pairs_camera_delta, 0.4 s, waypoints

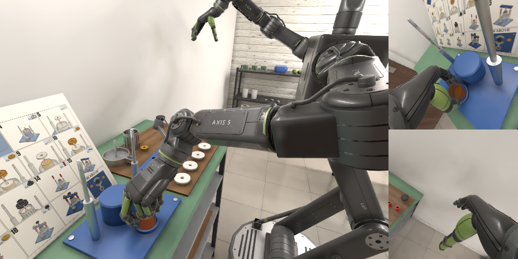R 50 -444 999, -4 91 41, -93 -18 32, 96, tips 15 -12 123, 21 106 124, 4 106 125, -13 107 122, -28 104 102. L -112 191 471, -4 91 42, 78 -23 58, 37, tips 14 -19 124, 24 -71 125, 6 -71 125, -10 -43 56, -22 -42 51. Base. Camera 416, 4 -91 -41

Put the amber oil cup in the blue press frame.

R: position x=+0 y=+0 z=+0 rotation rx=+0.0 ry=+0.0 rz=+0.1 | L: position x=+0 y=-1 z=+0 rotation rx=-0.2 ry=+0.0 rz=+0.0 grip=-1 thumb thumb_x=+0 thumb_y=+1 thumb_z=+0 index index_x=+0 index_y=-1 index_z=+0 middle middle_x=+0 middle_y=-1 middle_z=+0 ring ring_x=+0 ring_y=+0 ring_z=+0 little little_x=+1 little_y=+1 little_z=+1 | base forward=+0 left=+0 turn_left=+0.0
